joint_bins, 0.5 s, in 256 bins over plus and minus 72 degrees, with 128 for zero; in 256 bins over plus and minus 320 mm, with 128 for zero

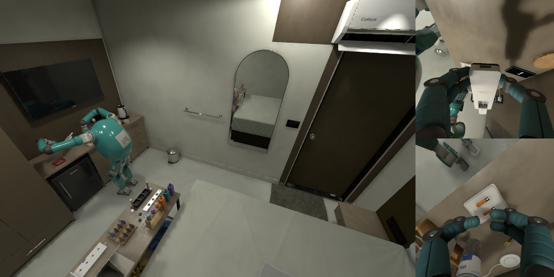R joints 107 53 -83 121 91 -79 44, 388 -77 103, 0 0 -100, 69 73 0, 15, tips 0 -17 129, 12 16 131, -12 16 131. L joints 82 68 -60 82 -52 74 24, 530 178 142, -14 -67 -73, 99 -6 -13, 44, tips 0 31 145, 12 -30 146, -12 -30 146. Torso joints 432. Base. Camera -1501 1485 1414, 12 -81 -57, -99 -16 2

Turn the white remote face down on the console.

127 128 129 128 128 127 36 31 128 128 128 128 128 128 128 128 128 131 132 121 142 109 126 132 58 128 128 128 128 128 128 128 128 128 128 128 128 128
